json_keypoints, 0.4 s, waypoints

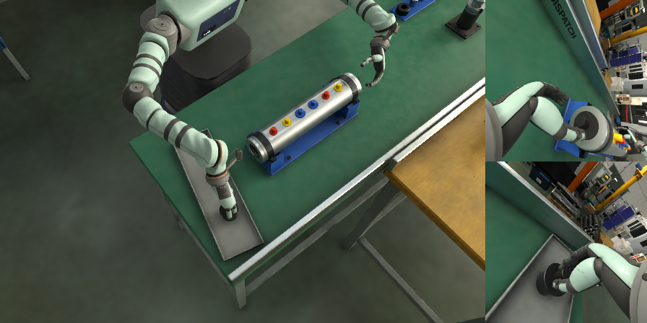R 721 -442 60, 0 0 -100, 91 -42 0, 18, tips 13 23 105, 18 52 106, 4 54 105. L 685 220 85, 2 -99 11, -70 6 71, 59, tips 12 -3 105, 18 -75 106, 3 -75 106. Base. Camera 1070 -679 1178, -35 29 -89, 67 74 -2
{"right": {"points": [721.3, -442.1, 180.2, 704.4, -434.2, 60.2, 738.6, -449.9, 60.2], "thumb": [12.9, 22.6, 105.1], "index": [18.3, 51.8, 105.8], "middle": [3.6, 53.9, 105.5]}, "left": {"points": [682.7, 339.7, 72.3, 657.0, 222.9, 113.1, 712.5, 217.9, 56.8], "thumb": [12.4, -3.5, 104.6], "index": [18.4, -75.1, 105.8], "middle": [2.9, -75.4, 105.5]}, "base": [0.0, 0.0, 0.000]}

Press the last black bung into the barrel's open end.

{"right": {"points": [716.2, -453.5, 201.4, 703.9, -430.5, 83.8, 721.6, -439.7, 81.9], "thumb": [13.9, 36.6, 101.0], "index": [17.3, 44.7, 102.8], "middle": [3.6, 47.7, 103.5]}, "left": {"points": [683.2, 340.5, 73.0, 656.7, 223.8, 114.7, 713.8, 218.6, 56.7], "thumb": [12.6, -1.7, 104.4], "index": [18.3, -76.2, 105.7], "middle": [3.0, -76.7, 105.5]}, "base": [0.0, 0.1, 0.000]}
